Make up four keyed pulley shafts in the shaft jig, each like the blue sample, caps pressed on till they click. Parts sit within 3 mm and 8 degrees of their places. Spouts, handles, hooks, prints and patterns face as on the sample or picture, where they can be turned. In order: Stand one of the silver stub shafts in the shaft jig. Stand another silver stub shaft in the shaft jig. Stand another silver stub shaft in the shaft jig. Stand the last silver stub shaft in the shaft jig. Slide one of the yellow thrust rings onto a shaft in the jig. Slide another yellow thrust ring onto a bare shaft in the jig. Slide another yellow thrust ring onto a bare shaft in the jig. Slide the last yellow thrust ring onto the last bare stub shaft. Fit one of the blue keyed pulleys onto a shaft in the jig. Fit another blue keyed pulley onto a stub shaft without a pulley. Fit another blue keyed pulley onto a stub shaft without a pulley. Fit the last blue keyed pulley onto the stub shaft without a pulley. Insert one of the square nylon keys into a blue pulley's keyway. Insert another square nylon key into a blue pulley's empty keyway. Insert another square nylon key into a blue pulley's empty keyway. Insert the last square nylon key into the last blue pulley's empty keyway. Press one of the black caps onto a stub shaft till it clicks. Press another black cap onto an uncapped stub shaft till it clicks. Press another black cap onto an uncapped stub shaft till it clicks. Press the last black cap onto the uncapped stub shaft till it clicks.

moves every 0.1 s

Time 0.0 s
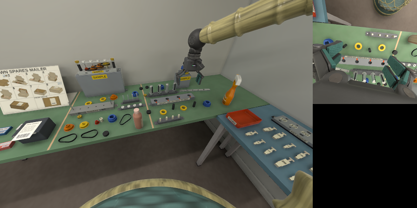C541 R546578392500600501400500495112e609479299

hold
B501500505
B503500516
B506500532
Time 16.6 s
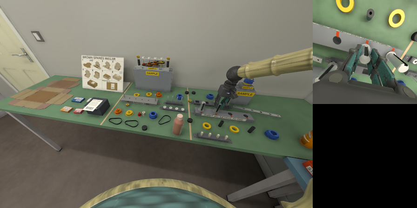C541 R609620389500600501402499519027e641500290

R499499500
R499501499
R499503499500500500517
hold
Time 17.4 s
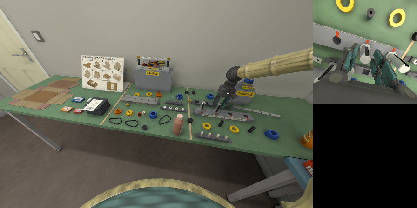C541 R609620389500600501402499519044e641500291

R500478501500499500500
R502478506500495500500e502499495
R506484513499489500500e505507502
R513492524499480500500e507515510
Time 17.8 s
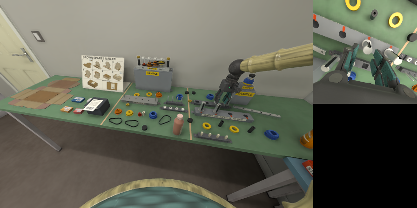C541 R611611393499600501400499507044e642500289

R517496532500473500500e507521516
R518499536501470500500e506524520
R518500536501470499500e504524522
R516501533500472499500
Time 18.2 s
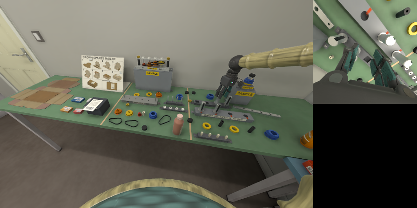C541 R620611408500600500407500464044e644509297

R514501528500476500500
R510500520501483500500
R506500511501490500500
R501499505
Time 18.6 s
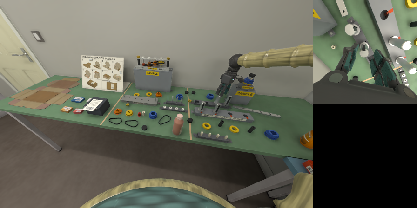C541 R624611416499600500417499444044e644515304

R499499501501499499500
hold
hold
R499510501
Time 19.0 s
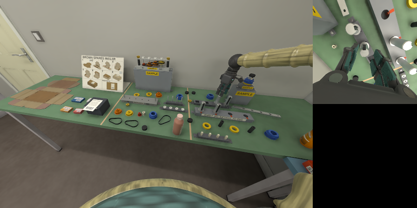C541 R623612416500600501418501443044e644515304

R499520501
R499523501e503510505
R500518500
R500510499
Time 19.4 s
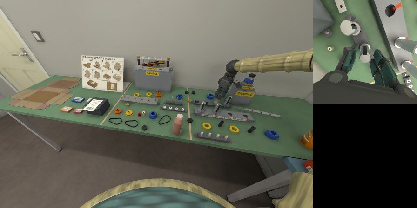C541 R624621417500600501418501443044e644519306

R499504499501500500478
hold
R499499499500500500500
hold
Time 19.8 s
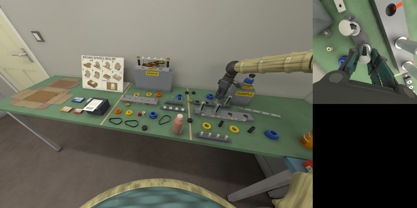C541 R624621416500600501417501444027e644519306

R499498500
R499489500
R499478500
R500473497500503500500
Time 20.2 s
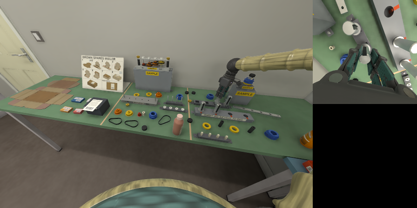C541 R623616416500600501417501444027e644517305

R501475492500507500500
R504483484500515500500e506491483
R508490476500523500500
R510493471500529500500
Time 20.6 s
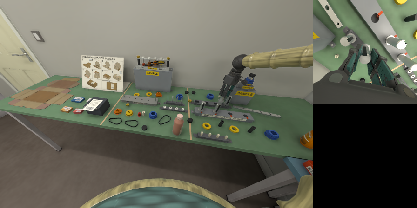C541 R626611410500600501407501463027e646512298

R510493469500531500500
R509494468500532500500e507487473
R510495468499532500500
R511496468499532500500
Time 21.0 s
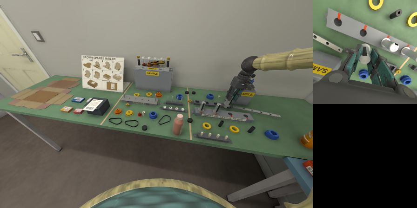C541 R631609395500600501401500516027e649506286

R510497469500530500500e501485475
R507498473500526500500e501489479
R506500479499521500500
R503505488499512500500
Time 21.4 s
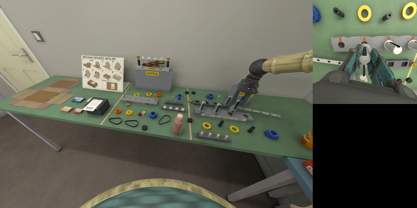C541 R635609384500600501413499550027e649500277

R501509496500504500500
R500507499500501500500
hold
hold
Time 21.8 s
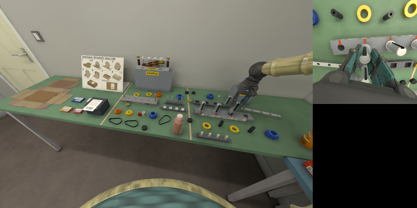C541 R635612384500600501414499552027e649501277

hold
hold
hold
R499500500
R499502500500499500500
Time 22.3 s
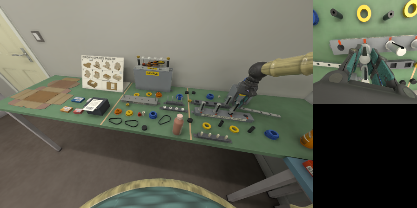C541 R635613384500600501414499551027e649501277

R499504500
R499504500
R499504499
R499503499
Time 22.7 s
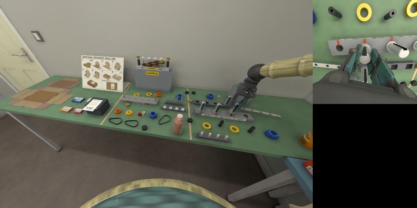C541 R635616384500600501414499551027e649501278

R499503499
R499503500e502504501
R499504500e503504501
R499504499
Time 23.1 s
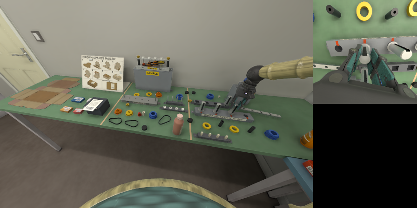C541 R635618384500600501414499551027e650503279

R499504499
R499503499
hold
hold
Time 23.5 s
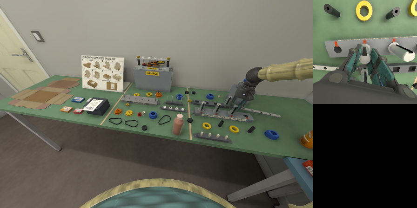C541 R635620384500600501414499551027e650503279

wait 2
R499498500
R499500500
R499503500500500500517
R499503500
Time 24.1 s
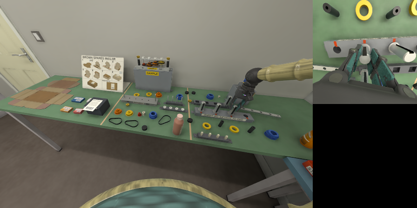C541 R635621384500600501414499551030e650504280

hold
R500500499
R500498499
R499489499
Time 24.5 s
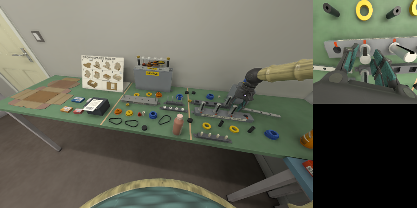C541 R635621384500600501414499551044e650504280

R499480501e499495493
R501479509e498497499
R504485519500498500500e496501510
R508491534500497499500e494507524
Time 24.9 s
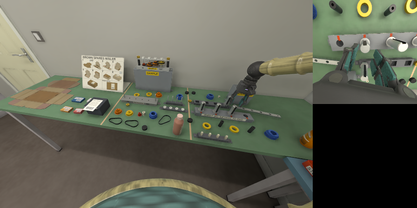C541 R636612390500600501413499549044e649502281

R511494545500497499500e491512534
R511497547500497500500e489514537
R510499543500497500500e489515535
R507499532501497500500
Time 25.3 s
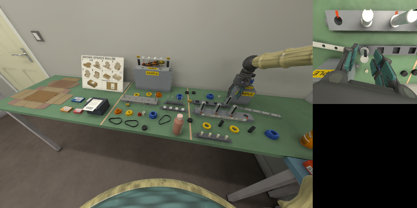C541 R641611409500600500411500545044e644508296

R505499521
R502499510
hold
hold
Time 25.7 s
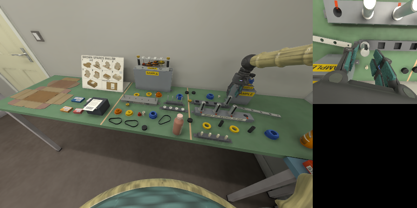C541 R642611413500600501410499544044e643510300

hold
R500509500
R499520500
R499522500500499500500
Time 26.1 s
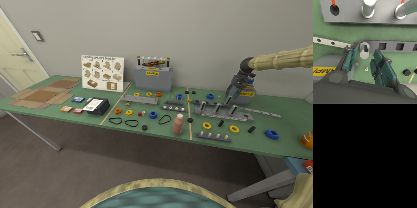C541 R642617413500600501410499544044e643511301

R500517500
R499510499
R499503499
R499500499e503502499
